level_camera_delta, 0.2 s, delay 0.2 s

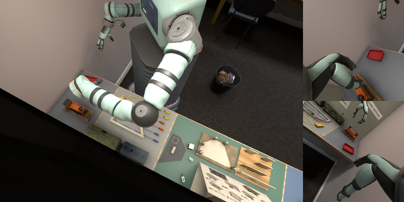R -231 809 727, 0 100 0, -65 0 -76, 81, tips 13 -10 103, 18 89 104, 3 90 105. L -306 760 377, 1 100 0, 78 0 -63, 38, tips 13 -15 104, 18 -65 105, 4 -67 105. Base. Camera 932, 5 92 40, 100 -6 0

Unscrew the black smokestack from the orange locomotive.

R501500500500500500500 L474538439500546501503t499503500i500499500m500501500 B500500500
